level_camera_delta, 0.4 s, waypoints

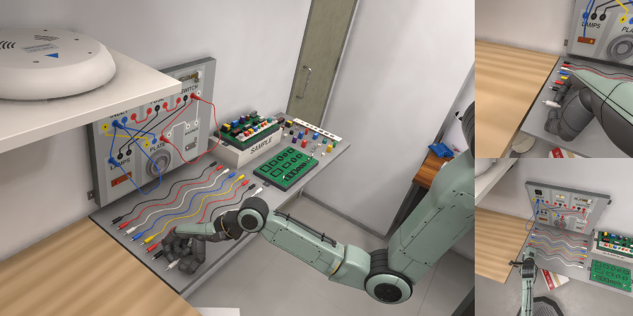R -59 792 637, -31 87 -38, -78 0 63, 8, tips 23 37 128, 24 77 130, 8 52 89, -14 48 79. Base. Camera 790, 7 55 83, 99 -13 0

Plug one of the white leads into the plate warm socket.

R497500501500500500494t499504501i500495501m500500500r500500500 B500500500
